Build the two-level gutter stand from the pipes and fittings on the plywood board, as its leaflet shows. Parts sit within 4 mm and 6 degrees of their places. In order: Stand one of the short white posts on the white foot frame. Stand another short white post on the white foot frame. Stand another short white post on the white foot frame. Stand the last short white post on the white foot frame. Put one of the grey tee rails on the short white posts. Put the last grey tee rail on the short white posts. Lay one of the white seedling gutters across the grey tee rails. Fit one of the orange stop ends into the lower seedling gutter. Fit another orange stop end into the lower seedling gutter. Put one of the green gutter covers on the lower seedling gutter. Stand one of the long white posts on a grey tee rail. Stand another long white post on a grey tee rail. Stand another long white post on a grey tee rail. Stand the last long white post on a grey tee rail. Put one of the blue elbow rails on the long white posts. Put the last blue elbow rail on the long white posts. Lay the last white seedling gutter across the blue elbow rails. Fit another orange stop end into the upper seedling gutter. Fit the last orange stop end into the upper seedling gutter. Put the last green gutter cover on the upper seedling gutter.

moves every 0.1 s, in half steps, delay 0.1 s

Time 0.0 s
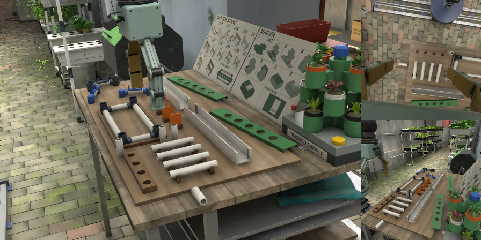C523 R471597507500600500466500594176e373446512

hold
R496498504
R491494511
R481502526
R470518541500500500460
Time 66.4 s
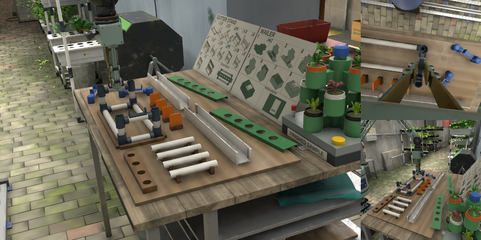C523 R428630645500600500466500594020e366462590

R500504500
hold
hold
R500500500500500500524
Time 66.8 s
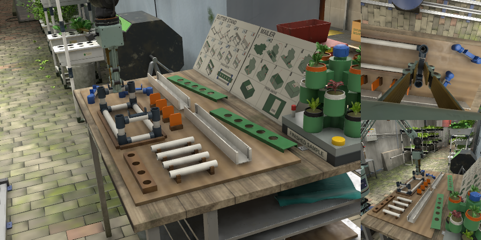C523 R428631645500600500466500594020e366462590

hold
hold
hold
hold
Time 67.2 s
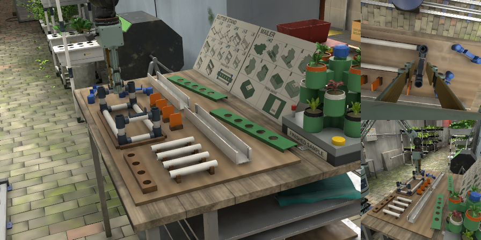C523 R428631645500600500466500594044e366462590

R500490500
R500478500
R502458504500502500500
R509448507500504500500
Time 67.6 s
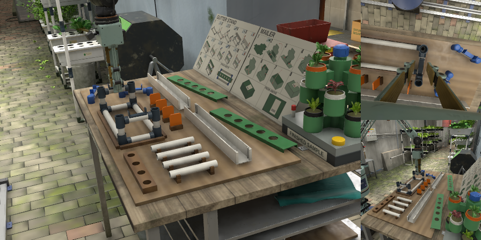C523 R428629645500600500466500594044e365461589

R518452514500512500500
R528466521500524500528
R535482528500532500500
R539488530500536500500
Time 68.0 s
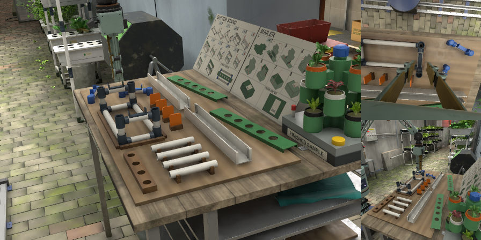C523 R431619648500600500475500597044e363459588

R540492532500536500500
R540498532500536500500
R540500532502538498500
R542502532502538498500
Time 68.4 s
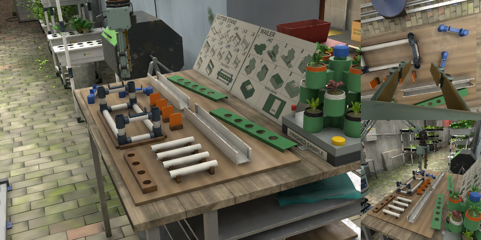C523 R440617654499600499501501600072e368464591

R542504532502536498500
R542506534502536498500
R540506532502536498500
R540506532502536498500
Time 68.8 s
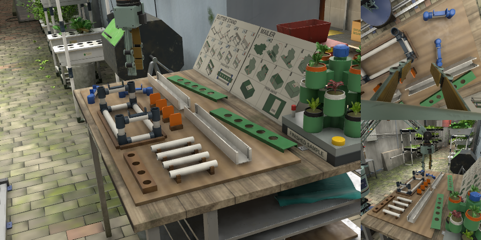C523 R448618661500600499529501596072e373471596

R540512532502536498500
R540512532502538498500
R539512530502538498500
R539514530502536498500
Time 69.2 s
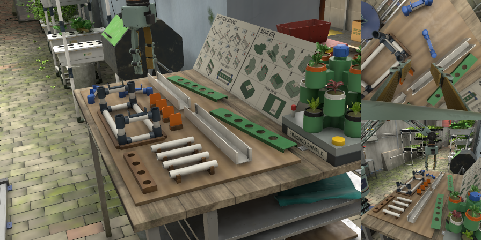C523 R457620668500600499554501584072e378479600

R537516530502536498500
R537518530502536498500
R537520530502536498500
R537524528502536498500
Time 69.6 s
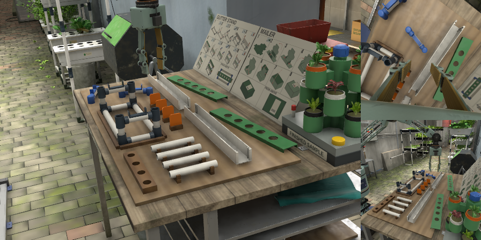C523 R465623675500600499575501566072e384489605

R535526528502536498500
R531526525502534498500
R526530521502528498500
R524534518502522498500
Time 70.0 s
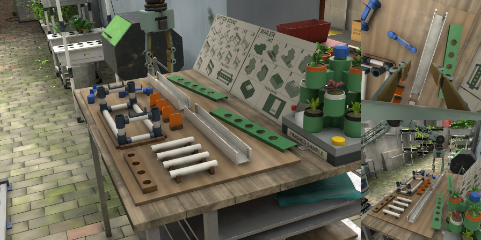C523 R472628681499600499590501544072e389500609

R515532512502512498500
R507524507
R502510504502500498500
R502504500
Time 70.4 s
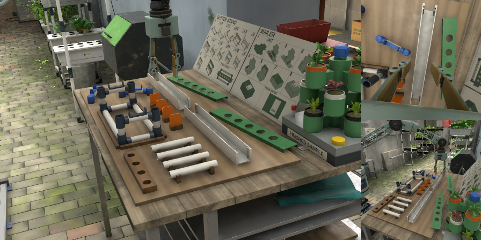C523 R475634683500600500594501535072e392508611

hold
R500498500500500500500
hold
hold
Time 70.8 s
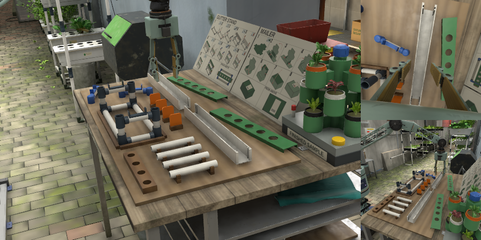C523 R475634683500600500594500534072e392507611

hold
R500510500
R500522500
R500538500
R500548500
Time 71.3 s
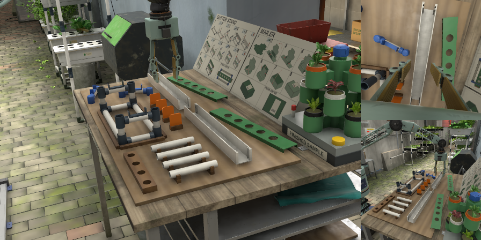C523 R475637683500600500594500534072e393509612

R500546500
R500536500
R500522500
R500516498
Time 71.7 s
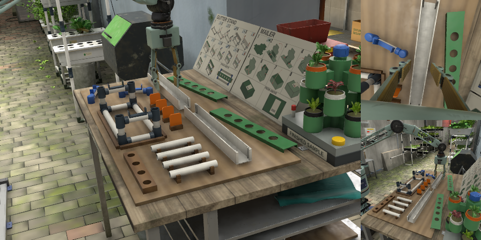C523 R476645684500600500594501534072e394513613

R500510498
hold
hold
R500500502500500500472
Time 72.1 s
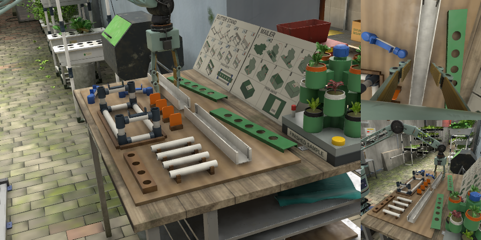C523 R475648683500600500594500534072e395514613

hold
hold
hold
hold
hold
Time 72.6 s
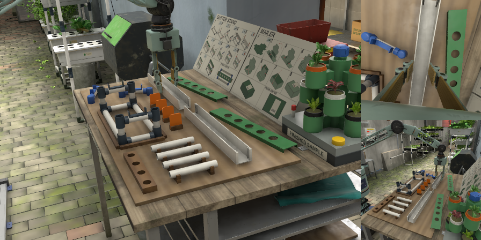C523 R476648684500600500594500534049e395514613

R500498500
R500488498500500500492
R498472496
R493444487
R487424471
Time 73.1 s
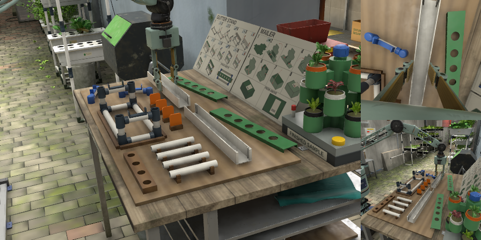C523 R475644683500600500594500534049e394512613

R476418446
R468426429
R463436415
R458442410
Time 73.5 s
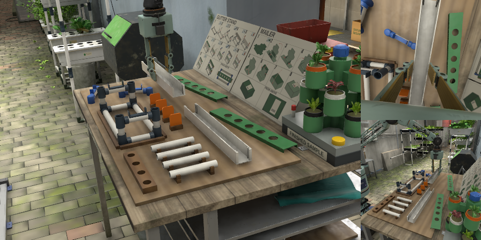C523 R470629671501600501594498535049e388494604

R458452408
R458456406
R456462404
R456466402
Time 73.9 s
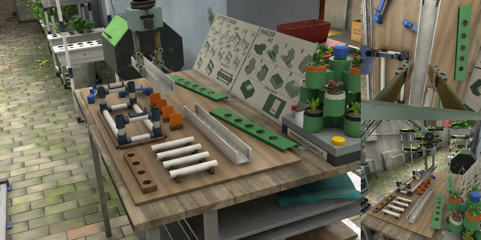C523 R461619651502600502594498534049e381474591

R455470400
R455472400
R455478400
R455482400
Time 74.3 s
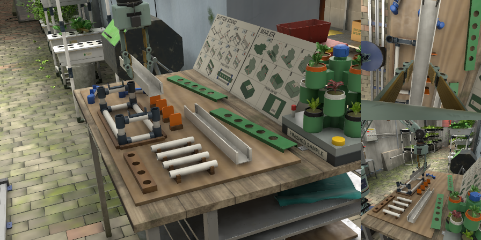C523 R452613630501600501594498535049e373460578

R458486406
R461494416
R471508437
R482518458
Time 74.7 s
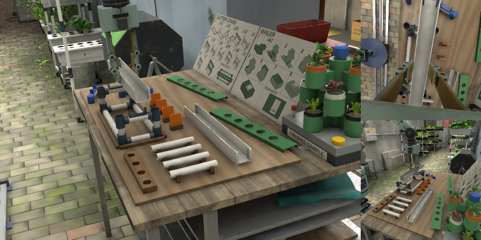C523 R443611611501600501594499534049e366450566

R492522481
R497520494
R502512500
hold
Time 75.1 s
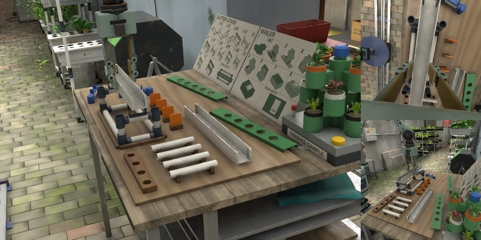C523 R442615607500600500594500534049e367450564

hold
hold
R500500500
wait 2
R500502500
R498506502
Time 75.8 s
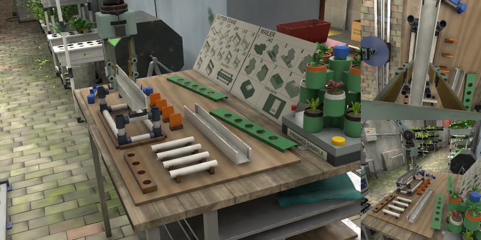C523 R442615607500600500594500534049e367450565

R498510502
R500510500
R500508500
R500508500
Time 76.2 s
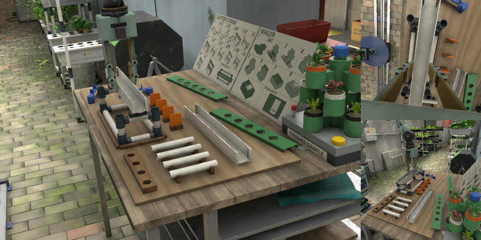C523 R442618608500600500594500534049e368451565

R500508500
R500510500
R500508500
R500508500
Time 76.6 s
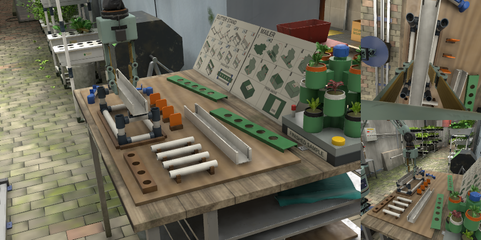C523 R442620608500600500594500534049e369452566

R500508500
R500508500
R498508500
R498508500
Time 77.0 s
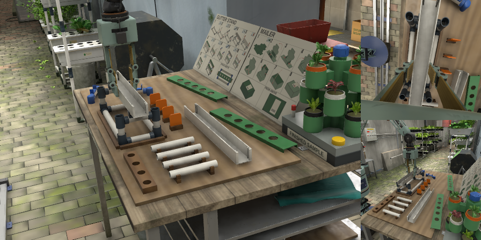C523 R442622608500600500594500534049e370453567

R500508500
R500506500
R500504500
hold
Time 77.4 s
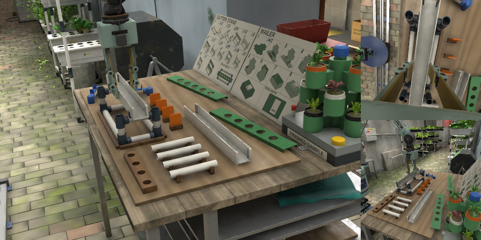C523 R442623608500600500594500534049e371454567

hold
R500500500500500500522
hold
hold
hold
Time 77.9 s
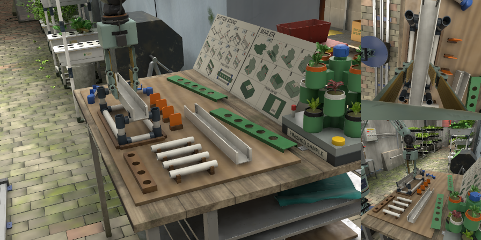C523 R442624608500600500594500534057e371454567

hold
R500494500
R500480500
R500460500
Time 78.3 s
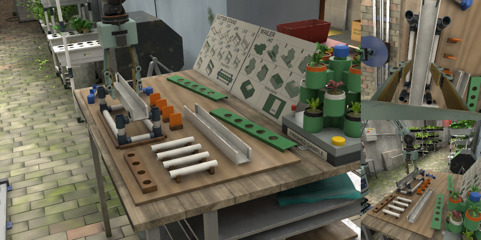C523 R442623608500600500594500534071e371454567

R500444500
R505442508500494500500
R510456517500482500500
R517474528500472500500
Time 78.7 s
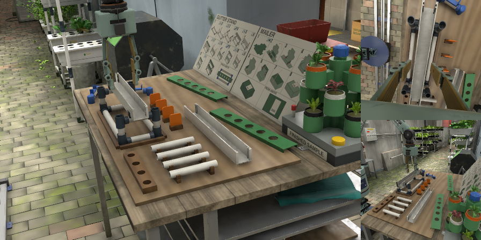C523 R442613608500600500593500536071e366449564

R520486534498466500460
R522494538500464500460
R522500538500462500460
R522504536500462500460
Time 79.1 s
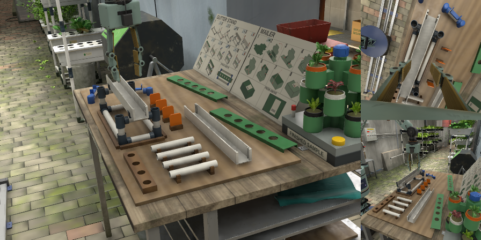C523 R446609615500600499582500557068e366451567

R522508538500462500500
R522510536502464500500
R520510534502464500500
R522512536502464498500
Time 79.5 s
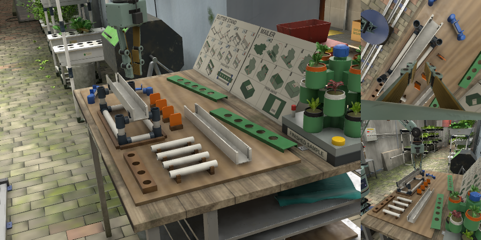C523 R450610623499600499563501577028e370456572

R522514536502462498500
R520516534502462500500
R520516534502464500500
R520518534502464498500
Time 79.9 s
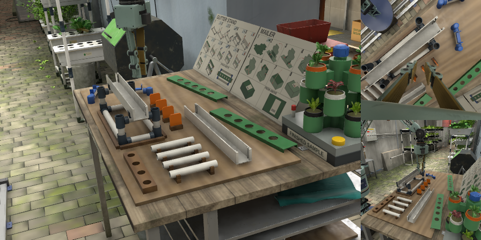C523 R455613630500600499539501592028e374461577

R520520534502462498500
R517520532502462498500
R517522532502464500500
R519524530502464500500
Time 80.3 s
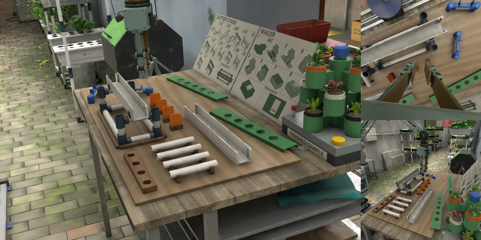C523 R459617637500600499513501599028e378467582

R519528528502462498500
R517530526502464498500
R512528523500466498500
R512530521502468498500
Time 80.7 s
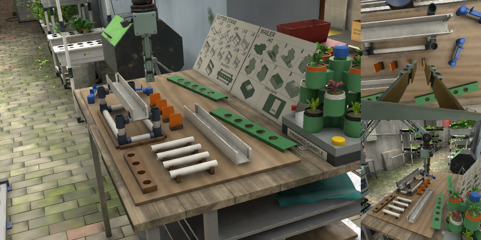C523 R462622644500600500485500599028e382473587

R508530517502474500500
R507530511502484500500
R505526508
R500514502
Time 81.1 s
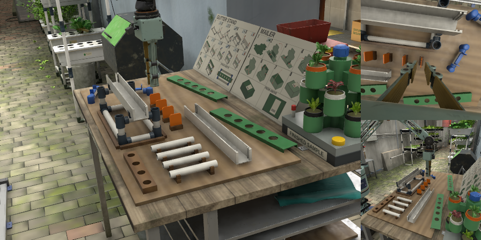C523 R464629647499600499467500594028e385479590

R500506500500500498500
hold
hold
hold
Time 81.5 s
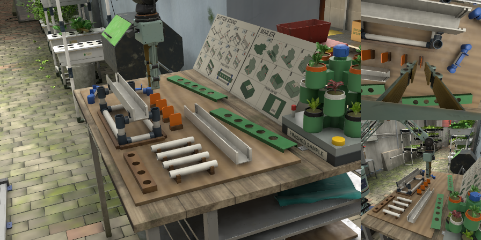C523 R465631648500600500466500594028e386479591

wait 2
R500514500
R500528500
R500542500
R500544500
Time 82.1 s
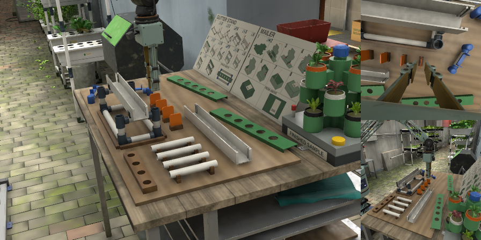C523 R464634647500600499466501594028e387481591

R500536500
R500524500
R500510500
hold
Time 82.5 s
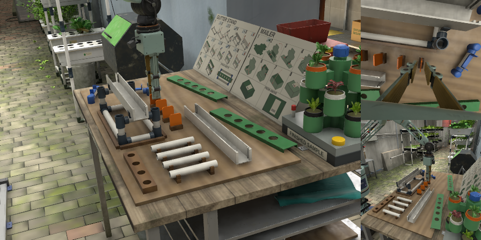C523 R465641647500600499466501594028e389485593

hold
R500498500500500500471
hold
hold
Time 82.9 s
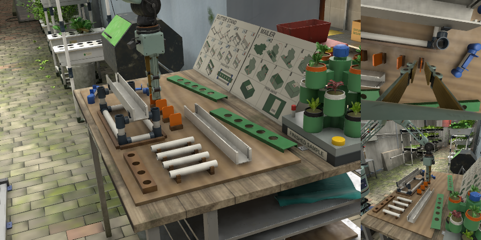C523 R465642648500600500466500594028e389485593

hold
hold
hold
R500498500
R500488500
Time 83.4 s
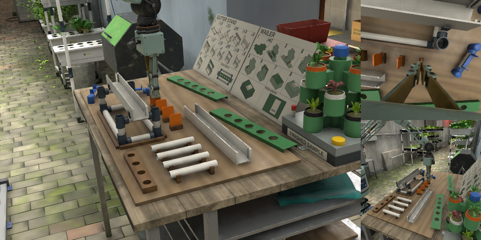C523 R465642648500600500466500594003e389485593

R500474500
R498452500
R494432501
R484412502
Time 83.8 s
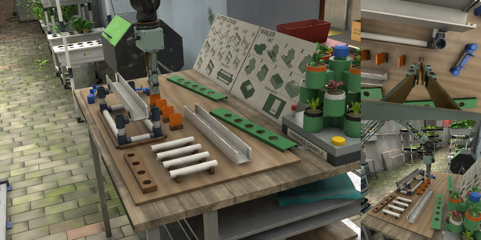C523 R465636648500600500466500594003e387482592

R474402505
R461404508
R447410512
R433422513
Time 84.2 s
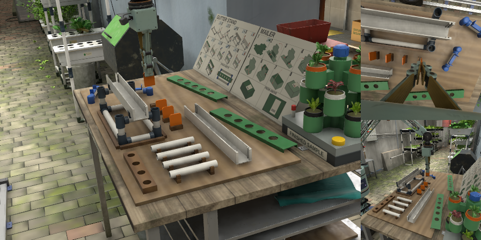C523 R459617648501600500466500594003e378470588

R423430514
R413444515
R407456516
R409474518
